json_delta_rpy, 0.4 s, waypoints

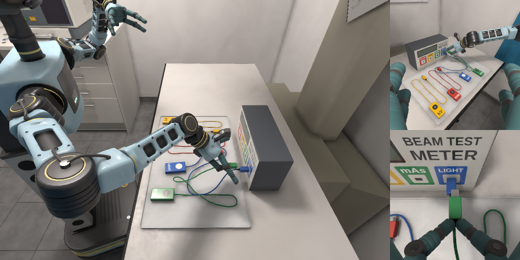R 579 -397 912, 65 -23 -72, -33 -94 1, 112, tips 19 -92 115, 19 92 115, -19 9 131, -19 -8 131. L 369 132 1218, 33 -90 -29, -92 -38 10, 112, tips 19 66 131, 19 -66 131, -19 -66 131, -19 66 131. Base. Camera 314 -766 1457, 26 69 -67, 94 -35 1

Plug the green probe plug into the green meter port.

{"right": {"position": {"x": 41.3, "y": 59.0, "z": -21.7}, "rotation": {"roll": 0.1, "pitch": 0.2, "yaw": 0.2}, "thumb": {"thumb_x": 0.0, "thumb_y": -0.2, "thumb_z": 0.1}, "index": {"index_x": 0.0, "index_y": -0.1, "index_z": 0.2}, "middle": {"middle_x": 0.0, "middle_y": -12.2, "middle_z": -5.9}, "ring": {"ring_x": 0.0, "ring_y": 12.8, "ring_z": -6.4}}, "left": {"position": {"x": 0.2, "y": 0.5, "z": -0.1}}}
